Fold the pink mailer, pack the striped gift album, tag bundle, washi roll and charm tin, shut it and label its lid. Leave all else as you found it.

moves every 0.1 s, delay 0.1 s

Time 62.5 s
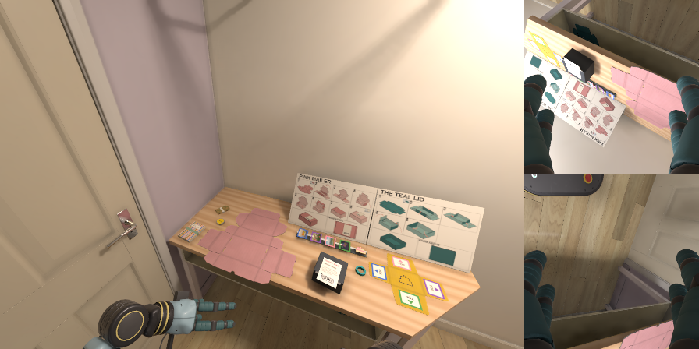C530 R526675287450587502413450503112t519434631i519566631m481566631r481434631e579623214 L460652316561572534421552530112t519566631i519434631m481434631r481566631e407624224 E502530

L479553439467498509500e509499482
L484538451475498507500e507499487
L489524466483498505500e504499491
L494513481490499504500e503500496
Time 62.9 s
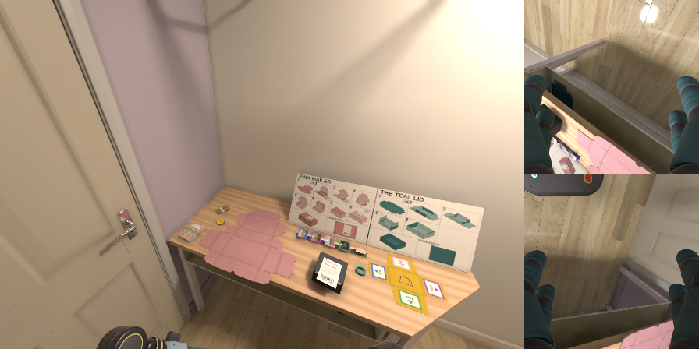C530 R526675287450587502413450503112t519434631i519566631m481566631r481434631e579623214 L453672295553585505415552509112t519566631i519434631m481434631r481566631e411623217 E502530

L497506491
L499502497498500501500
hold
hold
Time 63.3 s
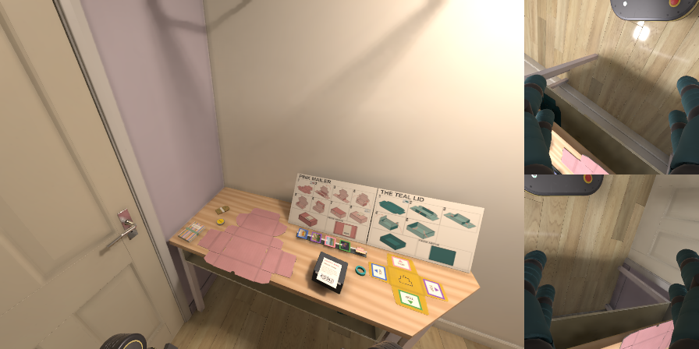C530 R526675287450587502413450503112t519434631i519566631m481566631r481434631e579623214 L452675290550587498414550504112t519566631i519434631m481434631r481566631e411623216 E502530

hold
hold
B505502499
B513505498
B522508497
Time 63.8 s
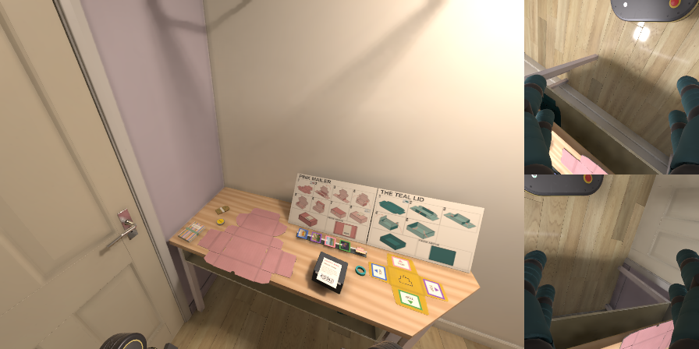C530 R526675287450587502414450503112t519434631i519566631m481566631r481434631e579623215 L452675290550586498414550504112t519566631i519434631m481434631r481566631e411623216 E502530

B530511496
B538514494
B545517493
B551518492
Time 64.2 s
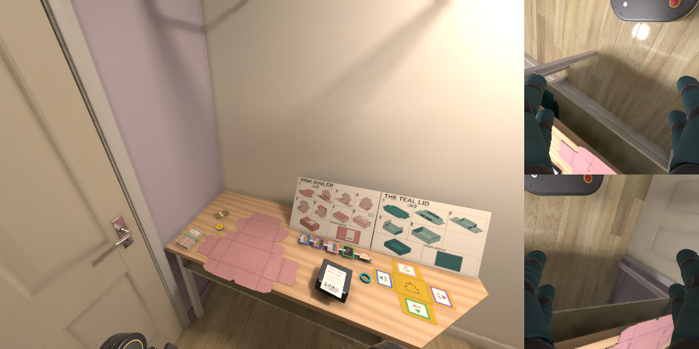C530 R526675288450587502414450503112t519434631i519566631m481566631r481434631e579623215 L451675290550587498414550504112t519566631i519434631m481434631r481566631e411623217 E502530

B556520492
B560522491
B563523491
B565524490
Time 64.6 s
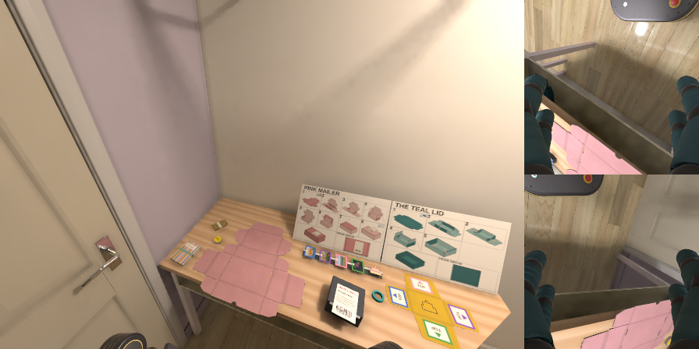C530 R526675287450587502414450503112t519434631i519566631m481566631r481434631e579623215 L451675290550586498414550504112t519566631i519434631m481434631r481566631e411623216 E502530

B567524490
L500500500 B567524490
B566524490
B563523490
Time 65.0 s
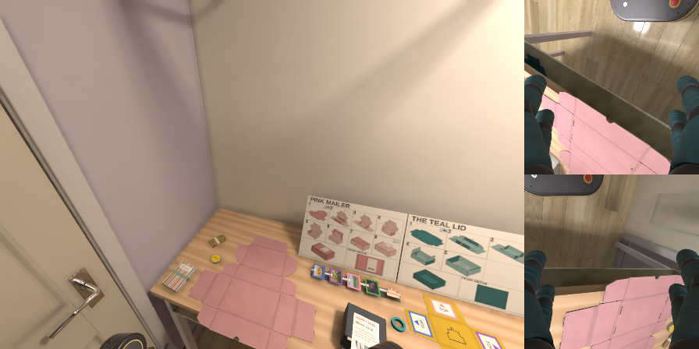C530 R527675287450587502413450503112t519434631i519566631m481566631r481434631e579623214 L452675290550586498414550504112t519566631i519434631m481434631r481566631e412623216 E502530

B559522491
B555520492
B550518493
B544516493
